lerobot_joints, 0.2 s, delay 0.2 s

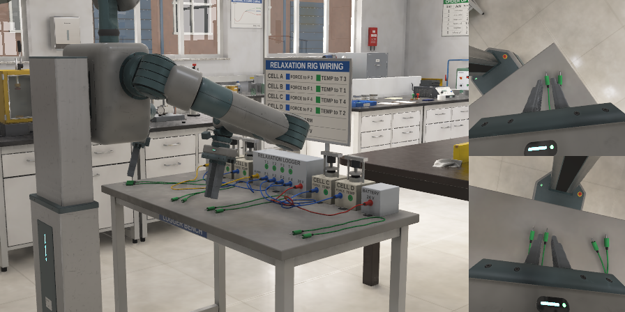R joints 64 27 -88 121 -100 94 90, 378 -72 55, -26 -2 -97, -6 100 0, 23. L joints 84 76 -113 124 -102 81 23, 357 458 53, -23 12 -97, 46 89 0, 23. Torso joints 785. Base. Camera -839 -1772 542, 60 78 -17, 79 -61 -1
{"right_j1.pos": 64.5, "right_j2.pos": 27.2, "right_j3.pos": -88.0, "right_j4.pos": 121.2, "right_j5.pos": -99.6, "right_j6.pos": 93.5, "right_j7.pos": 90.1, "right_grip.pos": 18, "left_j1.pos": 84.5, "left_j2.pos": 76.2, "left_j3.pos": -113.4, "left_j4.pos": 124.2, "left_j5.pos": -102.2, "left_j6.pos": 81.0, "left_j7.pos": 22.7, "left_grip.pos": 18, "t1.pos": 784.6, "forward.pos": 0.0, "left.pos": 0.0, "turn_left.pos": 0.0}

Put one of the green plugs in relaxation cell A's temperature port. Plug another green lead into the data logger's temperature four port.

{"right_j1.pos": 61.9, "right_j2.pos": 26.9, "right_j3.pos": -89.6, "right_j4.pos": 118.5, "right_j5.pos": -103.1, "right_j6.pos": 91.7, "right_j7.pos": 88.4, "right_grip.pos": 18, "left_j1.pos": 80.7, "left_j2.pos": 74.6, "left_j3.pos": -114.5, "left_j4.pos": 121.6, "left_j5.pos": -104.8, "left_j6.pos": 77.0, "left_j7.pos": 23.3, "left_grip.pos": 18, "t1.pos": 784.6, "forward.pos": -0.1, "left.pos": 0.0, "turn_left.pos": 0.0}
